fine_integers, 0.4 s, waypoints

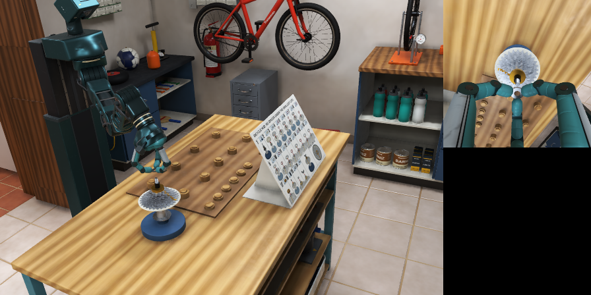R 638 -256 220, 0 0 -100, -100 6 0, 17, tips 0 -17 136, 15 8 136, -15 8 136. Base. Camera 1486 -1037 849, -53 72 -45, 82 57 -7
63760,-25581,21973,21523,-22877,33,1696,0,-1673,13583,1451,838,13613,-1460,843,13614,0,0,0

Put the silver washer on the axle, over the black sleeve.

63622,-25552,19303,21542,-22896,36,181,0,-1543,13480,1005,590,13335,-1006,541,13331,0,0,0
